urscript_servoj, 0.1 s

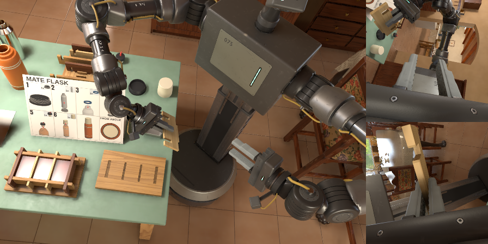R joints 97 31 -109 103 -30 45 -52, 424 -34 383, -51 68 -53, 54 -23 -81, 7. L joints -43 116 41 119 8 48 -2, 430 194 598, -9 -97 -24, -15 -23 96, 32. Torso joints 898. Camera 836 235 1286, -45 -24 -86, -67 73 14
servoj([1.6869, 0.5337, -1.8962, 1.7992, -0.5189, 0.7920, -0.9133]) # right
rq_move(238) # right
servoj([-0.7537, 2.0233, 0.7240, 2.0773, 0.1322, 0.8422, -0.0388]) # left
rq_move(182) # left
set_torso([0.898])

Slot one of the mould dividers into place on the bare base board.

servoj([1.7233, 0.4944, -1.9561, 1.7932, -0.5893, 0.7025, -0.9293]) # right
rq_move(255) # right
